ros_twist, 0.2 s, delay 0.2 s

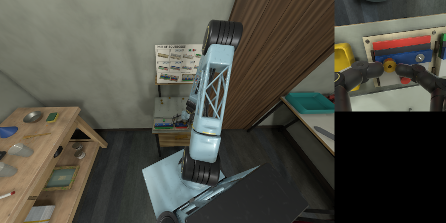R 457 -224 47, 6 10 -99, 54 83 11, 17, tips 0 -22 158, 30 117 164, 0 18 160, -30 117 163. Camera 9 171 935, 57 -27 -78, -43 -90 0

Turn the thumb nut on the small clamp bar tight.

twist: {linear: {x: -0.001, y: -0.002, z: -0.004}, angular: {x: 0.00, y: 0.01, z: -1.83}}
gripper: {position: 0.002}
thumb: {thumb_x: 0.000, thumb_y: 0.006, thumb_z: -0.005}
index: {index_x: 0.000, index_y: -0.029, index_z: 0.021}
middle: {middle_x: 0.000, middle_y: -0.010, middle_z: -0.004}
ring: {ring_x: 0.000, ring_y: -0.019, ring_z: 0.012}
